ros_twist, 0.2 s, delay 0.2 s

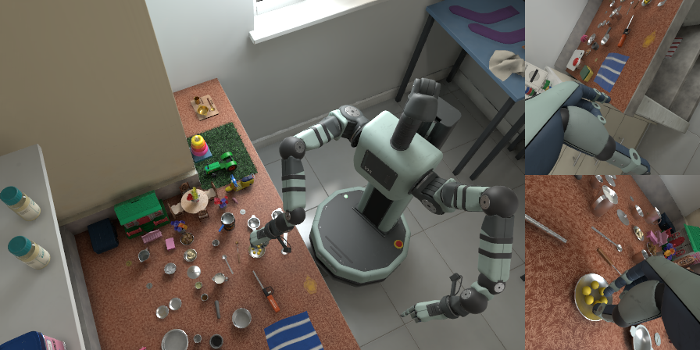R 599 -128 34, -1 0 -100, 83 -56 -1, 6, tips 13 26 105, 13 53 106, 6 37 62, -8 34 55. L 403 420 193, 0 0 -100, -82 58 0, 61, tips 12 10 103, 13 -89 104, 5 -37 62, -8 -34 55. Base. Camera 941 313 1557, -32 -38 -87, -75 66 -1

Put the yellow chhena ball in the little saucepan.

right_twist: {linear: {x: 0.010, y: 0.009, z: -0.013}, angular: {x: 0.00, y: -0.04, z: -0.55}}
right_gripper: {position: 0.006}
right_thumb: {thumb_x: 0.000, thumb_y: 0.000, thumb_z: 0.000}
right_index: {index_x: 0.000, index_y: 0.000, index_z: 0.000}
right_middle: {middle_x: 0.000, middle_y: 0.000, middle_z: 0.000}
right_ring: {ring_x: 0.000, ring_y: 0.000, ring_z: 0.000}
left_twist: {linear: {x: 0.000, y: 0.000, z: 0.000}, angular: {x: 0.00, y: 0.00, z: 0.00}}
left_gripper: {position: 0.061}
left_thumb: {thumb_x: 0.000, thumb_y: 0.000, thumb_z: 0.000}
left_index: {index_x: 0.000, index_y: 0.000, index_z: 0.000}
left_middle: {middle_x: 0.000, middle_y: 0.000, middle_z: 0.000}
left_ring: {ring_x: 0.000, ring_y: 0.000, ring_z: 0.000}
cmd_vel: {linear: {x: 0.000, y: 0.000}, angular: {z: 0.00}}
